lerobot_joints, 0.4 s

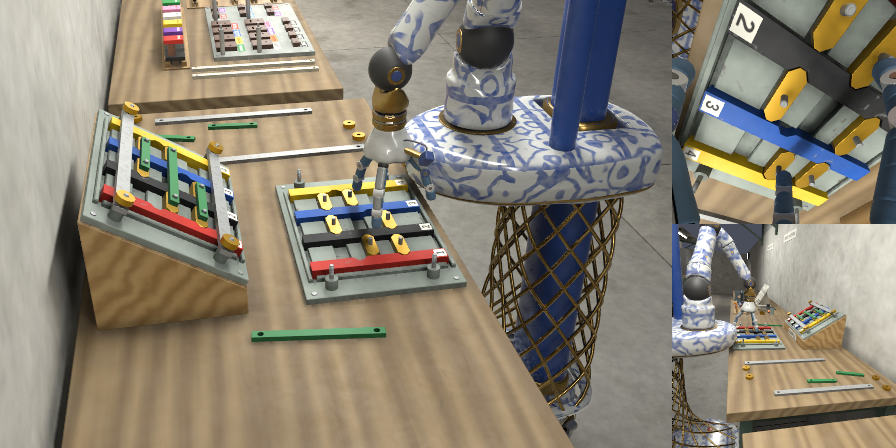R joints -85 28 -49 134 40 35 1, 299 210 72, -2 -1 -100, 100 4 -2, 142, tips 0 -82 146, 71 41 147, -71 41 147. Torso joints 583. Base. Camera 627 1478 784, -15 -85 -51, -98 18 0
{"j1.pos": -84.7, "j2.pos": 28.4, "j3.pos": -49.4, "j4.pos": 134.2, "j5.pos": 40.2, "j6.pos": 34.5, "j7.pos": 1.5, "grip.pos": 100, "thumb_x.pos": 0.0, "thumb_y.pos": -82.1, "thumb_z.pos": 146.3, "index_x.pos": 71.0, "index_y.pos": 40.7, "index_z.pos": 146.5, "middle_x.pos": -70.9, "middle_y.pos": 40.8, "middle_z.pos": 146.9, "t1.pos": 583.3, "forward.pos": 0.0, "left.pos": 0.0, "turn_left.pos": 0.0}

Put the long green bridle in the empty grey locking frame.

{"j1.pos": -85.5, "j2.pos": 32.8, "j3.pos": -50.3, "j4.pos": 128.6, "j5.pos": 42.8, "j6.pos": 38.6, "j7.pos": 10.5, "grip.pos": 83, "thumb_x.pos": 0.0, "thumb_y.pos": -65.8, "thumb_z.pos": 146.2, "index_x.pos": 57.0, "index_y.pos": 32.9, "index_z.pos": 146.0, "middle_x.pos": -57.4, "middle_y.pos": 33.6, "middle_z.pos": 146.3, "t1.pos": 583.2, "forward.pos": 0.0, "left.pos": 0.0, "turn_left.pos": 0.0}
